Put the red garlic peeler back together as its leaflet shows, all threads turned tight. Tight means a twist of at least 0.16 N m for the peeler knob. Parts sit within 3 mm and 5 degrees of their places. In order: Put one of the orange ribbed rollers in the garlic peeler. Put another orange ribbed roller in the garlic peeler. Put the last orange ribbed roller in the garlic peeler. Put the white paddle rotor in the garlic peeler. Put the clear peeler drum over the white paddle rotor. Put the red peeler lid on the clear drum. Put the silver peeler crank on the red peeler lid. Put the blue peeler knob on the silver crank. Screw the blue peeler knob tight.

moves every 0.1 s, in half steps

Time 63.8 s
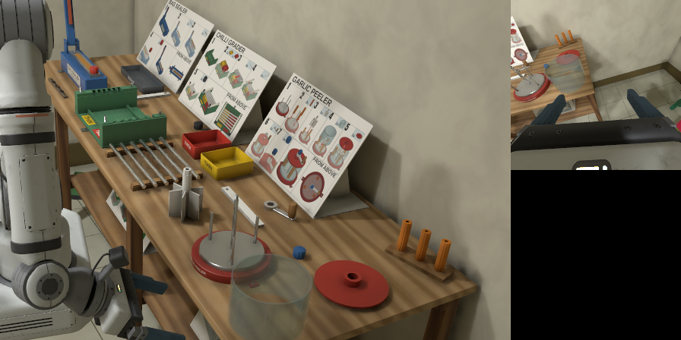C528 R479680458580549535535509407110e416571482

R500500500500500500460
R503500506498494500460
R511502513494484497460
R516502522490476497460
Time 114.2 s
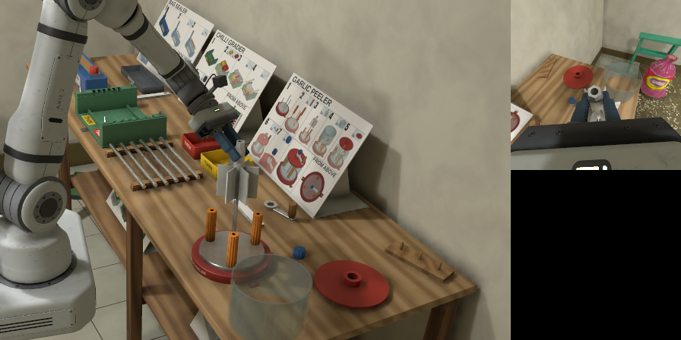C528 R505660571566559453444497417023e421569541

R501508492512500503500
R502508496508500501500
R504508500
R500504502
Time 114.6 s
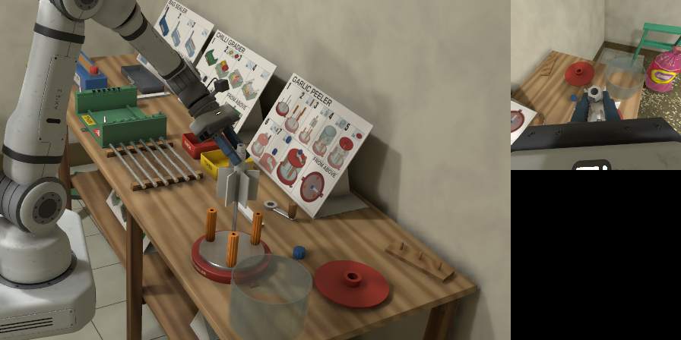C528 R506662570565562457444501417023e421568539

R496502504
R494502499
R494502495
R498502496
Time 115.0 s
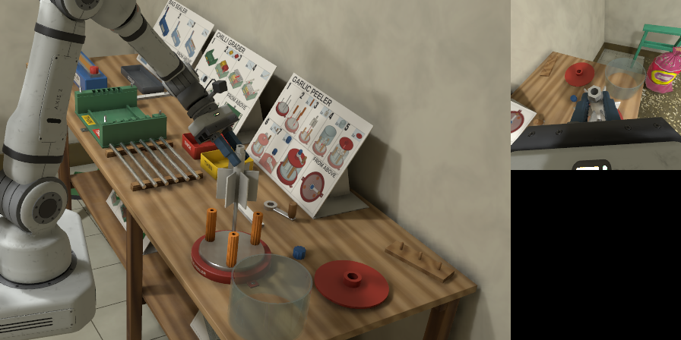C528 R505662570566561457444502417023e421568539

R502502496
R502504498
R500506502
R498504502
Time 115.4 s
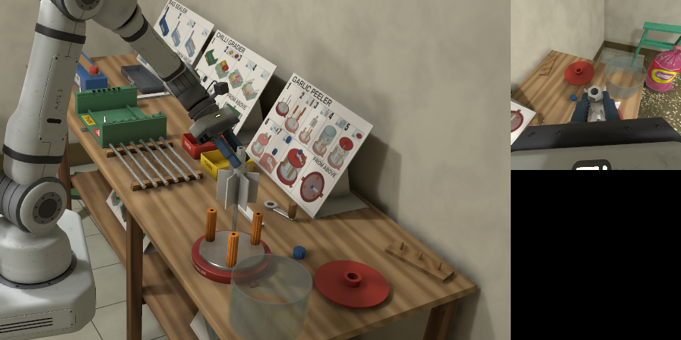C528 R506663570565562457444501417023e421568540

R498502502
hold
hold
R498518500
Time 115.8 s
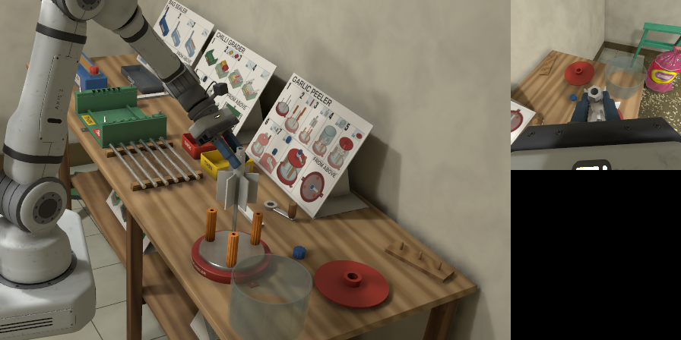C528 R505664570566562457444501417023e421568540

R498538500
R498554500500500502500
R498560500
R498564498
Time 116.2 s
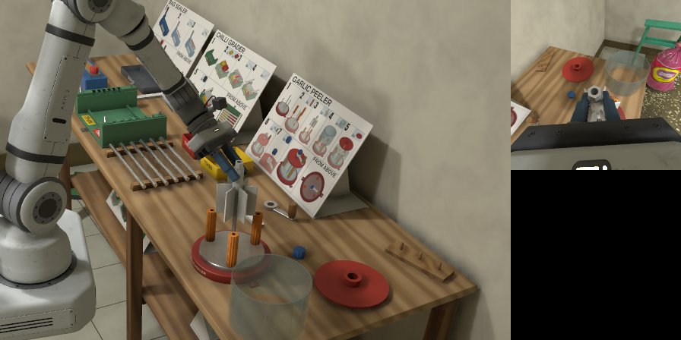C528 R506674570566562457444502417023e426571546

R498566498
R498566500
R496564498
R496560498
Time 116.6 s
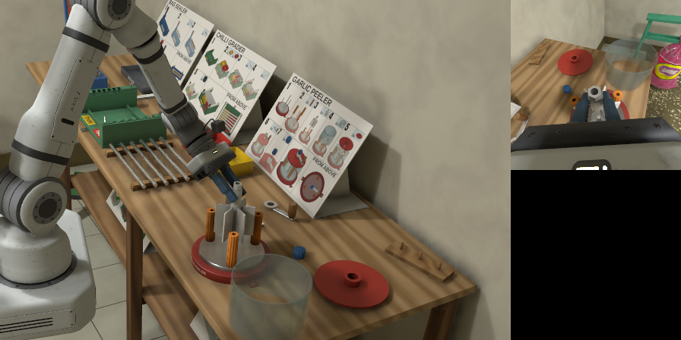C528 R506688570566562457444501417023e433576554

R496552498
R496538498
R496526498
R496512498
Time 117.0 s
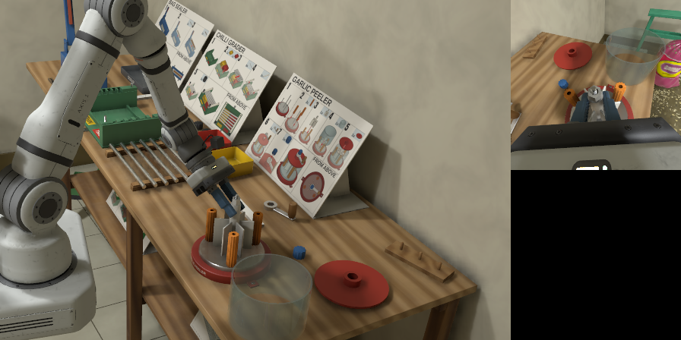C528 R506696570566562457444501417023e437580559

R496504498500500500517
hold
R496500498
hold
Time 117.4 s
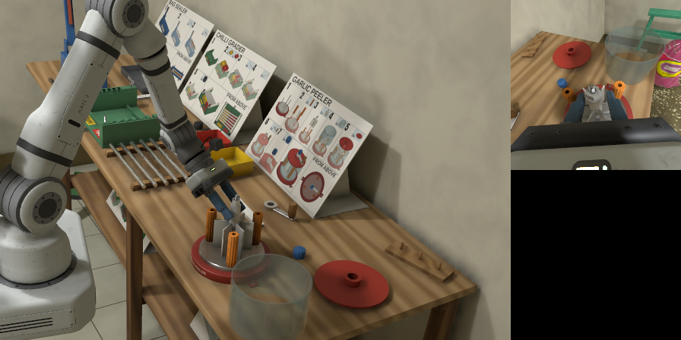C528 R505697570566562457444501417040e437580560

hold
hold
R491486507
R481470514
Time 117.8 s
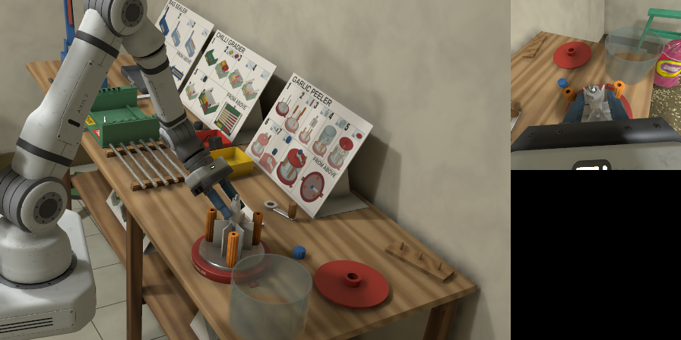C528 R504695571566562457444501417040e437580559

R470454519
R468446521
R479444514500498498500
R498446504498496496500
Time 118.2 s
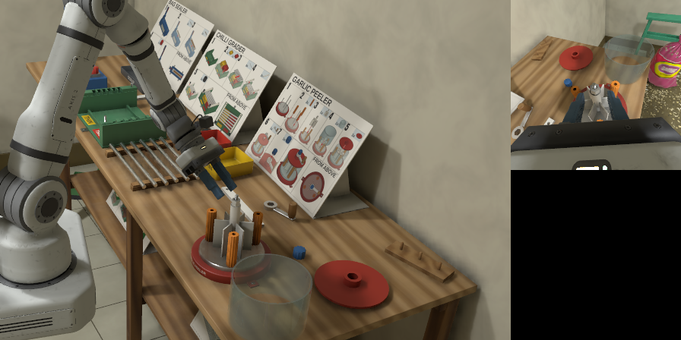C528 R499684574567561458445502416040e428575554

R521452486499494492500
R543460470499492492500
R559480451499488494500
R568500440498488496500
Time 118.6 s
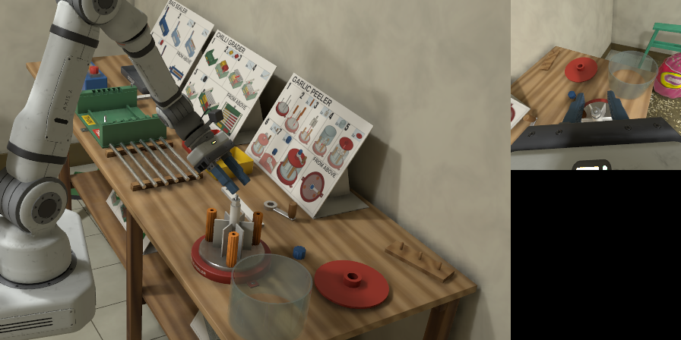C528 R508678566572558462451503413040e427572547

R569516428496488498500
R566524420496486500500
R562528415498486502500
R558530419500486502500
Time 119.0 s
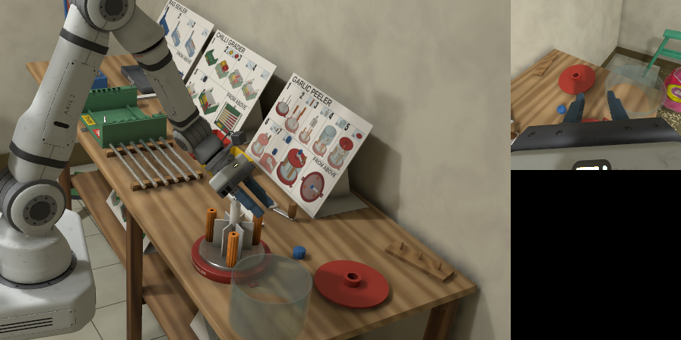C528 R522682550576557467459501409040e434572541

R551532430498488502500
R541534446498490502500
R527536466
R516532483500498500500
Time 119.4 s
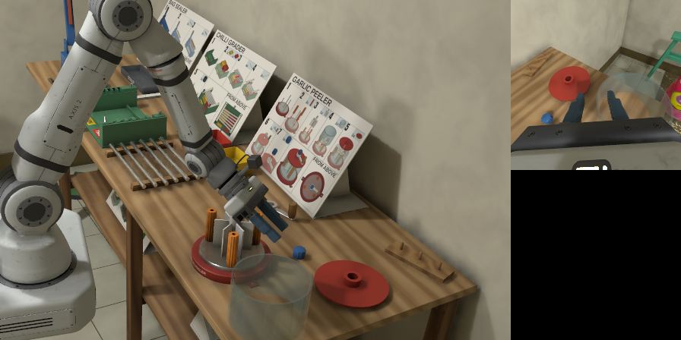C528 R530690540577557471465500406040e443575537

R507518495
R502506498
hold
hold
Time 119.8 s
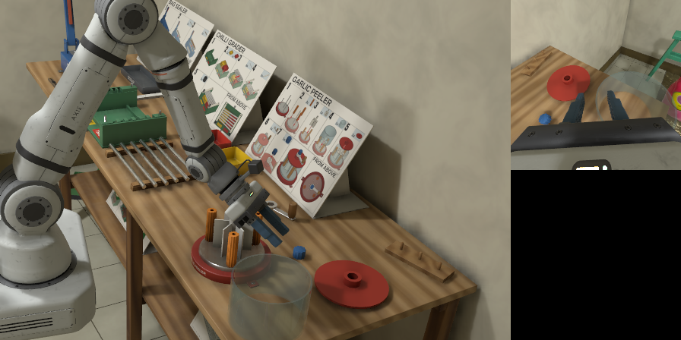C528 R531691540577557471465500406040e446576538

R508516497
R517532491
R525548490
R527554490
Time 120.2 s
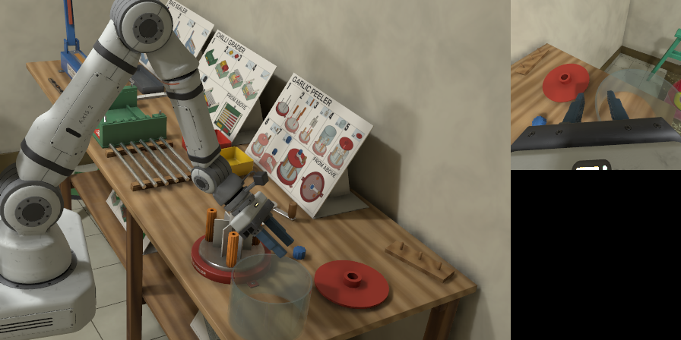C528 R535699538577557471465500406040e452580539

R521552492
R517542493
R512532495
R509526495
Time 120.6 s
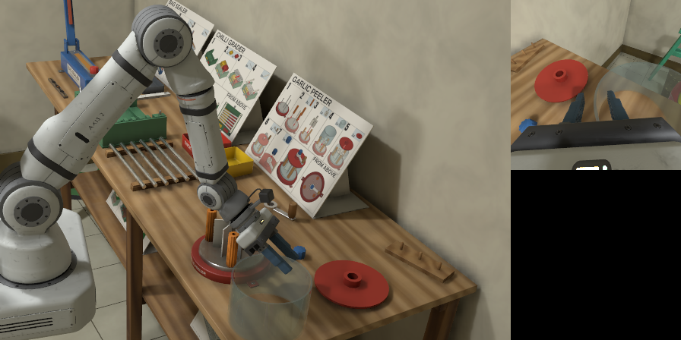C528 R538707537577557471465500406040e461587541

R504516496
hold
hold
R500498500500500500460
hold
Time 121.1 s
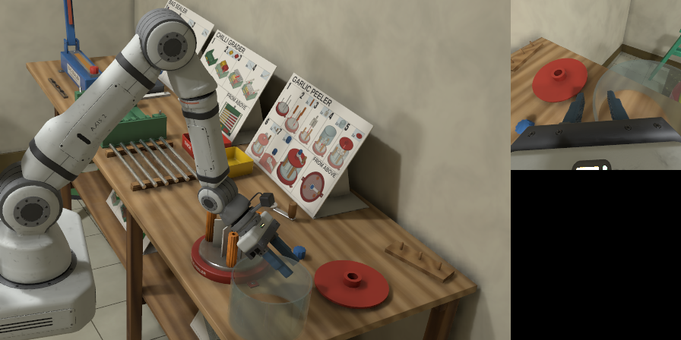C528 R539708536577557471465500406040e463588541

hold
hold
hold
hold
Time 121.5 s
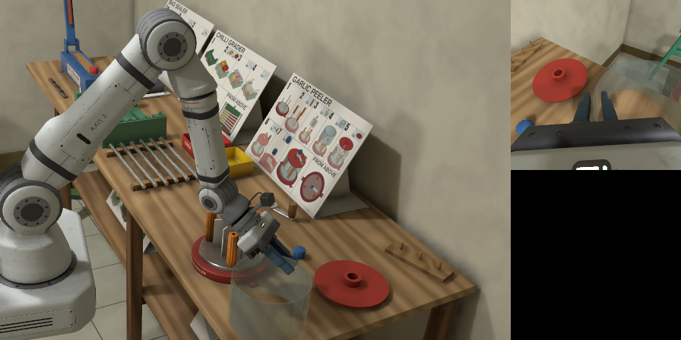C528 R539708536577557471465500406013e463588541

R500500500
hold
hold
hold
R500482500
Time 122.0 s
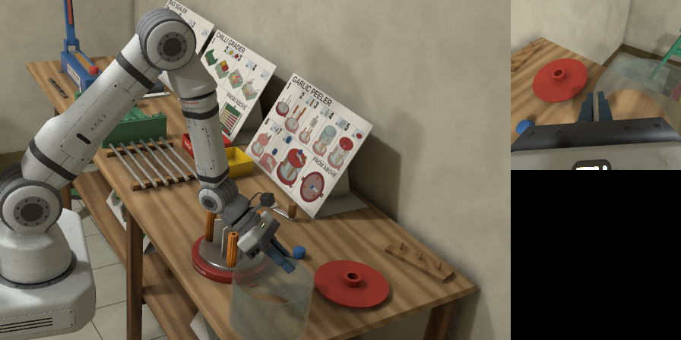C528 R539708536577557472465500406008e463588541

R500464502
R499444506
R499432512498498500500
R499418530498496496500
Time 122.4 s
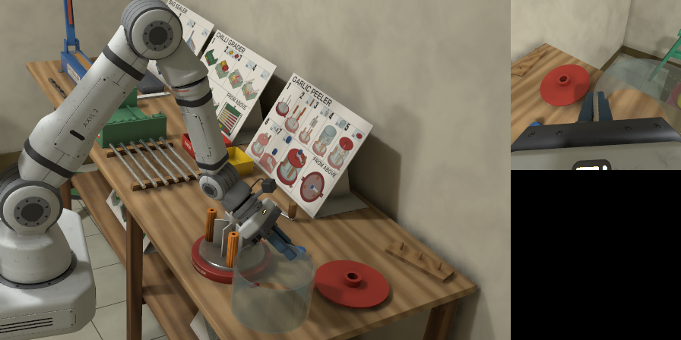C528 R539698538577557472466500406008e455582539

R496408548499494492500
R492406564499492492500
R490406567499490492500
R490406567499490490500
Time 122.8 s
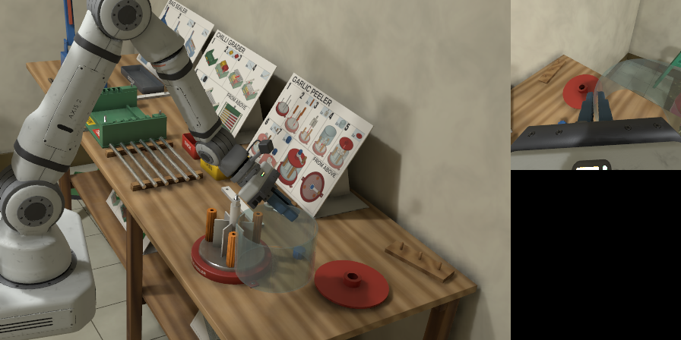C528 R537679550581553476470502405008e440574538

R486406567499490490500
R482410571501492492500
R475414572501492494500
R467428573500492496500
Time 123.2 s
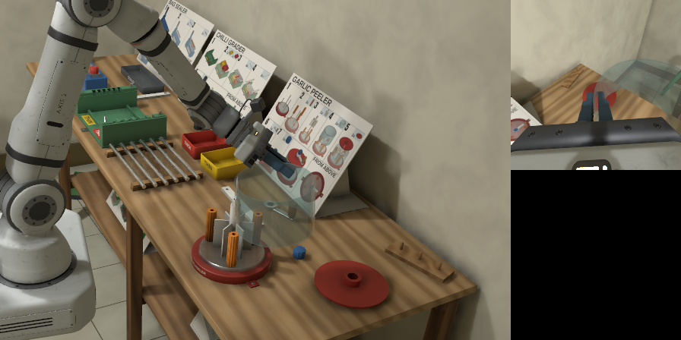C528 R533660564586548481476504403008e428569535

R459446573502492498500
R454476566502494502500
R453506558499494506500
R449544550499496510500
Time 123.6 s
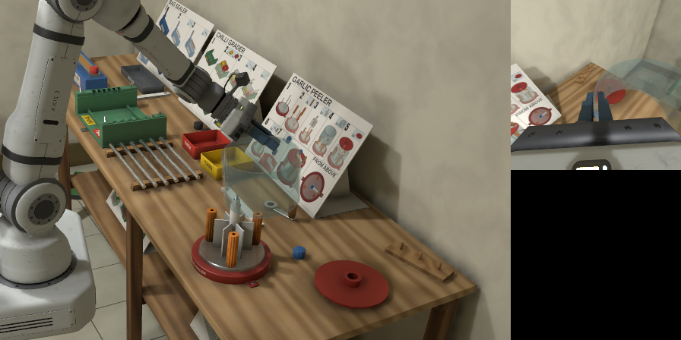C528 R523654578586550485480506402008e422568536

R446568543497498512500
R449576535495498512500
R455572526493498511500
R466554517495498508500
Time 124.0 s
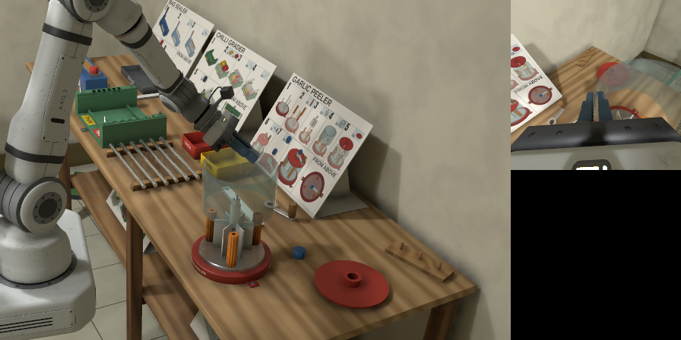C528 R513669586582556485481502402008e424570544

R477536510496498504500
R488518505
R496504502498500502500
R500498500
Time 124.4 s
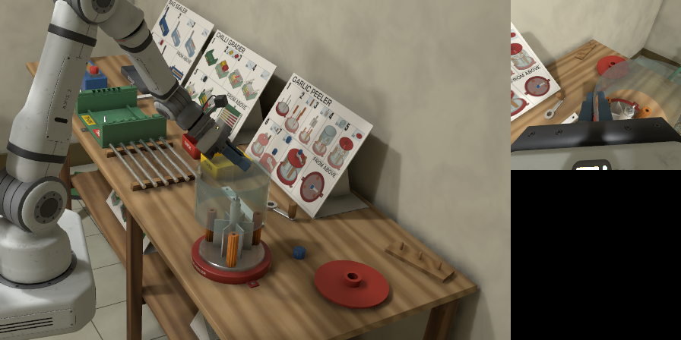C528 R510674588581557485482500402008e425571547

hold
R502500500
R509506507
R519516512
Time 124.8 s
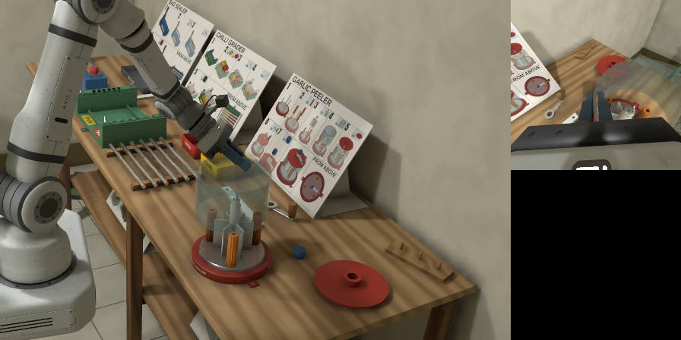C528 R511675588581557485482500402008e426572548

R517534510
R508548505
R498556500
R496558500498500502500
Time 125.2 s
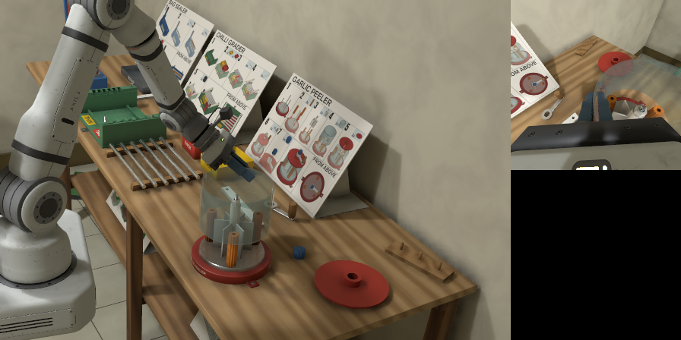C528 R513684590581557485482501402008e432576555

R498558498
R500554498
R498548498
R498538500
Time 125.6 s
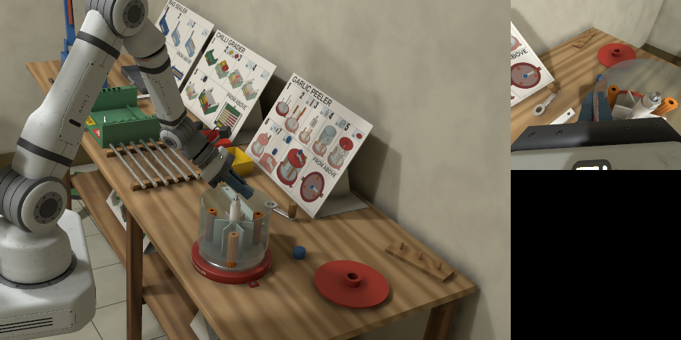C528 R513696590580558485482500402008e437582562

R498530500
R498522498
R500518498
R500516500
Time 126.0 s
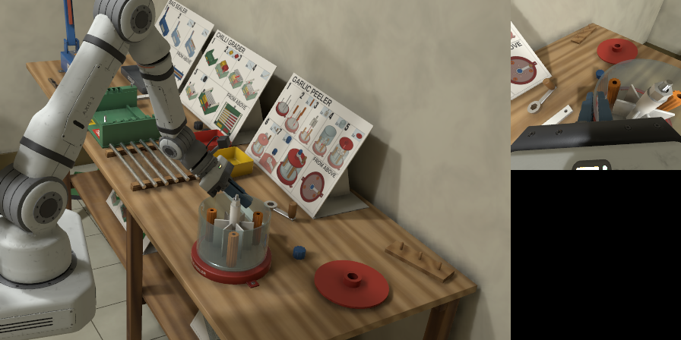C528 R513701590580558486482501402008e440585565

R498512498
hold
R498500498
hold
R498500498498500500517
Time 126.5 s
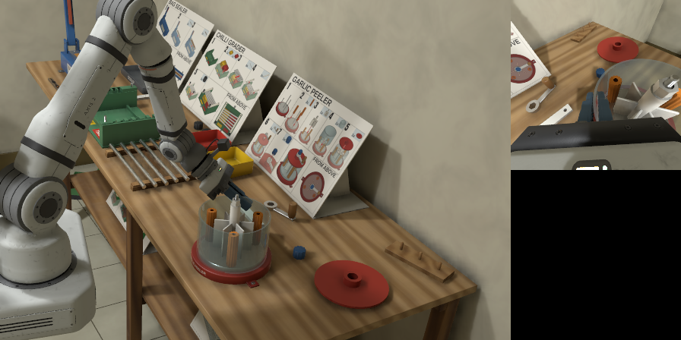C528 R513703590580558486482500402008e441586567

hold
hold
R500500498500500500500
hold
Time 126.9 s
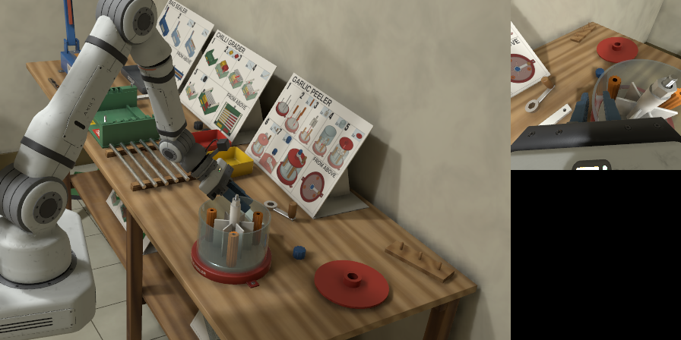C528 R513703590580558485482500402025e441586567

hold
hold
hold
R488486503
R473470506
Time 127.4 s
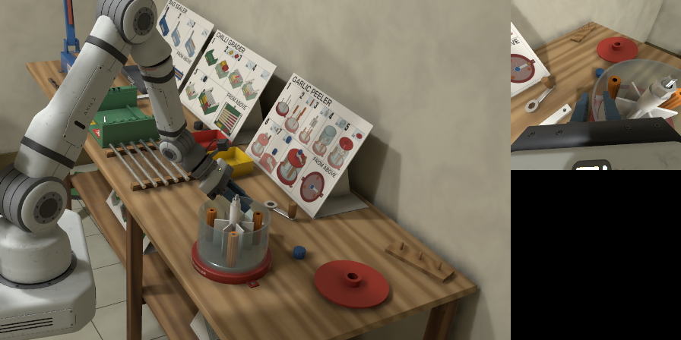C528 R513702590580558485482500402025e440585566

R461454507
R457448508
R471450507500504498500
R489458505498508498500
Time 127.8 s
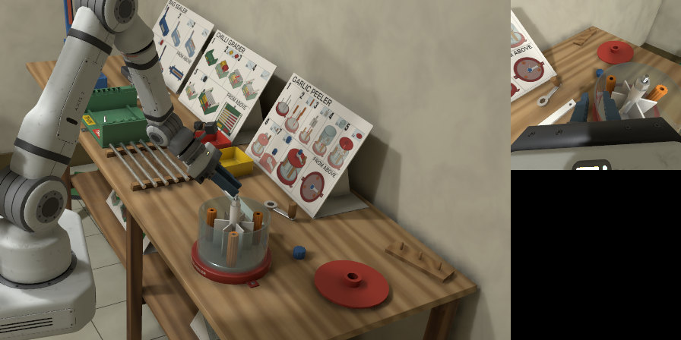C528 R505692592581557485481500402025e431579561

R520472498498514498500
R549482494498518496540
R576490487497522494540
R594498480495524493540
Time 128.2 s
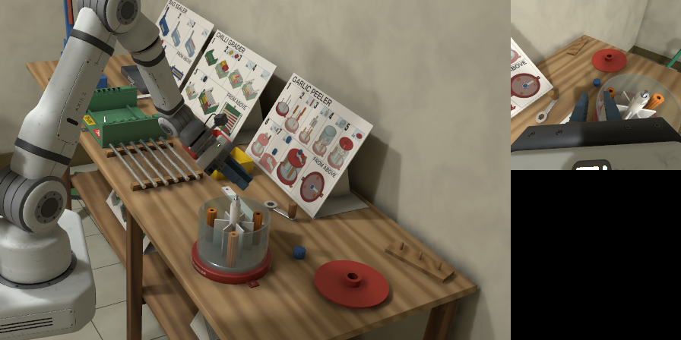C528 R513688590580555474469499405031e435580562

R605504473495528493537
R605508467494530495500
R602518463498532498500
R598530457500532498500
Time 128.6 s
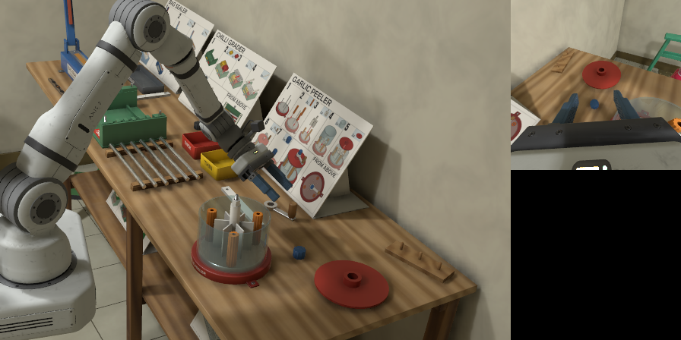C528 R535690584573552456449497414067e449590566

R595540452500530498500
R591548452500528500500
R587550450502528500500
R581550447504528498500
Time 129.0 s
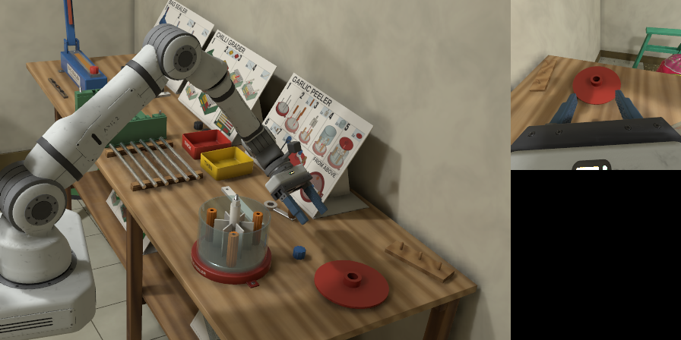C528 R555699573561552441432498427068e466604567

R569550448504522498500
R552548455502514498500
R535538465500508498500
R522528476
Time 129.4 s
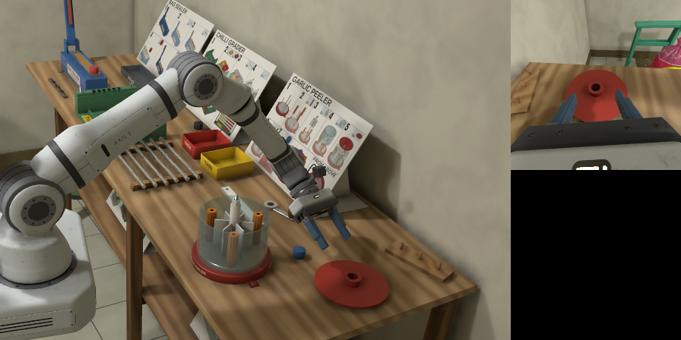C528 R566709564554553435423499436068e476616565

R509514489
R502504496
hold
hold
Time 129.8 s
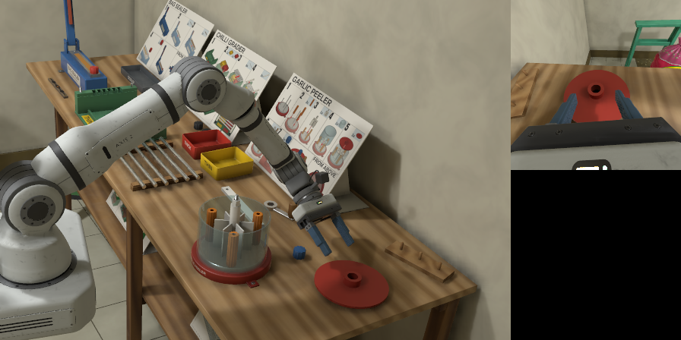C528 R568711562554553434423500436068e478617565

R509512491502500500500
R518526480
R525538470
R527540466
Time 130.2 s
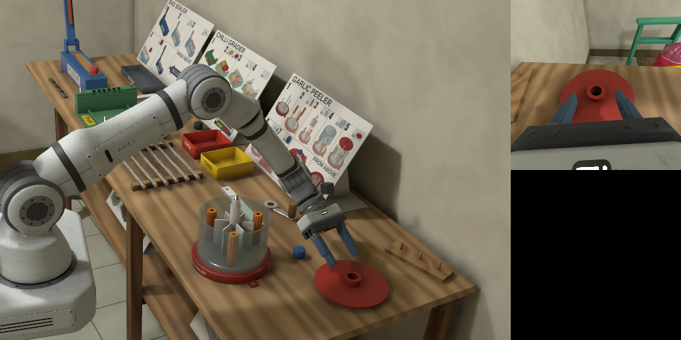C528 R572717558554553435423500436068e481621563

R525538470
R520532474
R516526479
R511520485
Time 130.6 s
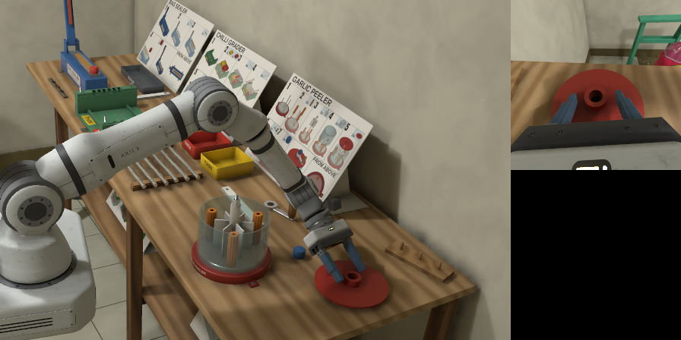C528 R576723553554553435423500436068e485627561

R507512493
hold
hold
R498498500500500500460
R500500500500500500460
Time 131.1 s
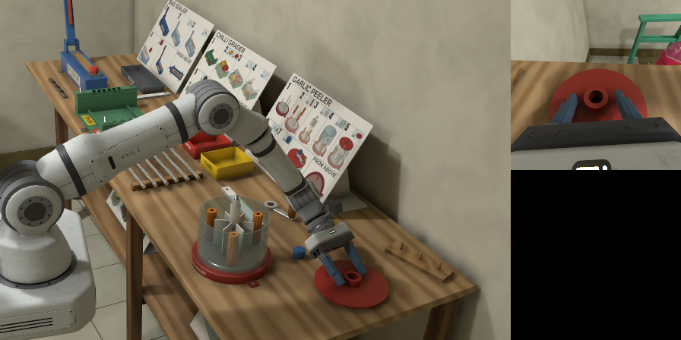C528 R576724552554553435423500436064e486628560

R500500500500500500460
R500500500500500500460
R500498500500500500460
R500498500500500500490
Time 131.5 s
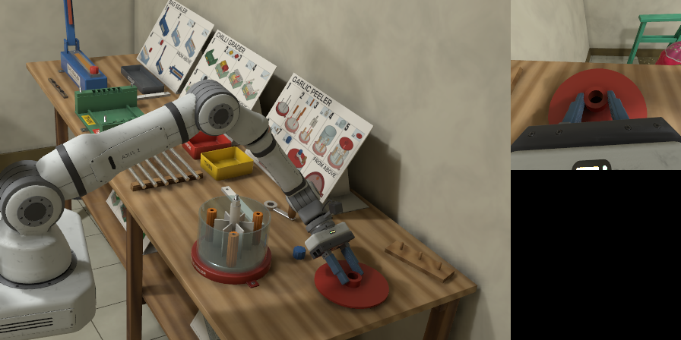C528 R577724552554553435423500436040e486628560

R500498500500500500490
R498498500500500500490
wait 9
R500480500
R500462500
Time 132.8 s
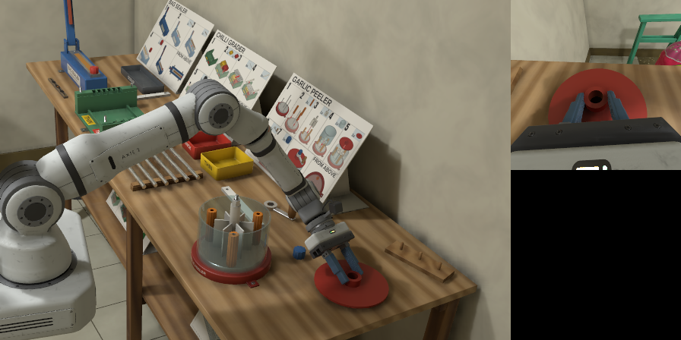C528 R577723552554553435423500436040e485627560

R496444502
R489436505498498500500
R475422514498496500500
R454416520498494502500
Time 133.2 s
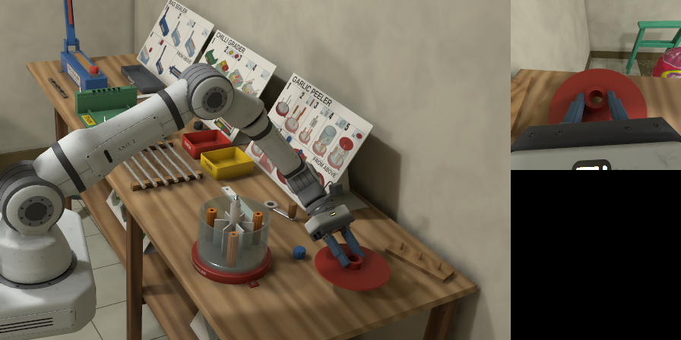C528 R574710553555553435424500435040e481617559

R437414526498492502500
R429420528498490502500
R425422529498490500500
R421424527498490500500
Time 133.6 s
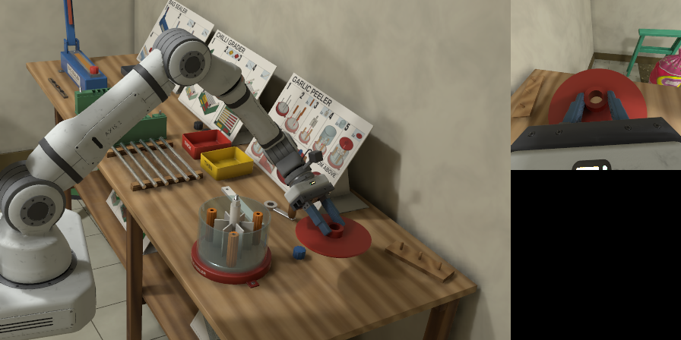C528 R560693559559553439429498430040e467600558

R417428527498490500500
R415432524500490500500
R412436522500490500500
R410440522498488500500
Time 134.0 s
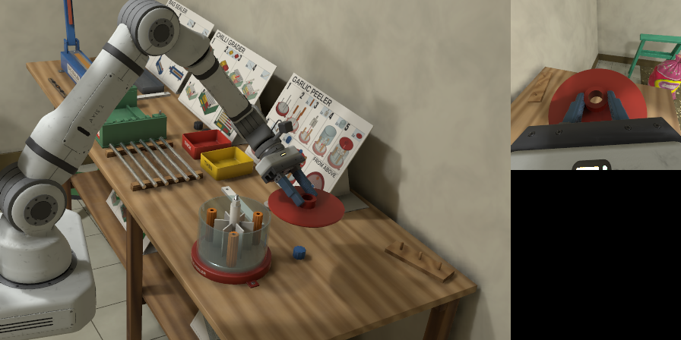C528 R542679564564552444435498424040e451585555

R406446520498488500500
R402454519500488500500
R398466517502486500500
R398478515504486498500
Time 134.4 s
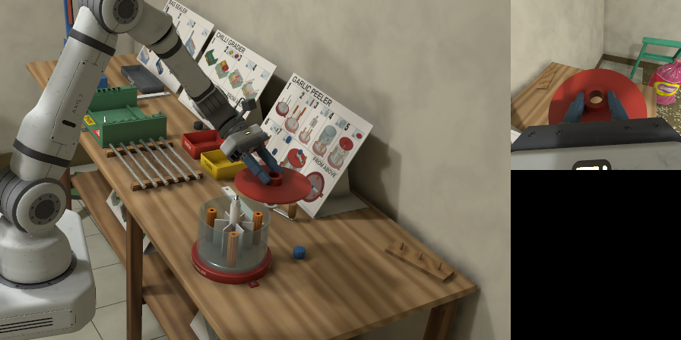C528 R522669568570552450443499418040e434575550

R411498512504488498500
R429516508502490500500
R453534504
R472544501502498500500
